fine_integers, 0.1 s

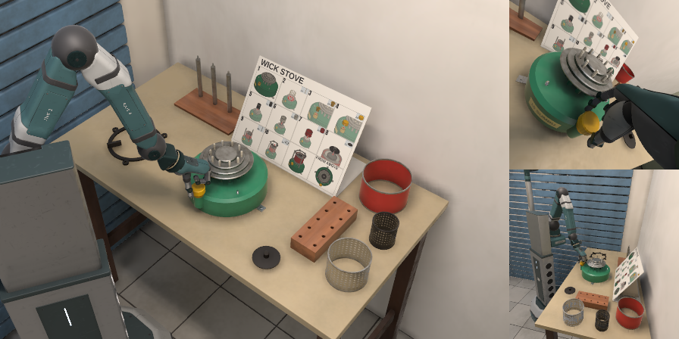R 67 -424 104, 0 0 -100, -2 -100 0, 20, tips -3 22 125, 31 69 126, 6 44 68. Base. Camera -1193 -174 1427, 68 -23 -70, -32 -95 0
6743,-42441,10428,31368,-264,19,1952,-341,2181,12503,3091,6898,12560,621,4366,6793,0,0,0

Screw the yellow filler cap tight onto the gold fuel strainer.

6854,-42533,10370,31392,-211,-45,0,-41,3381,12504,3091,5998,12460,623,4363,6794,7,-1,5
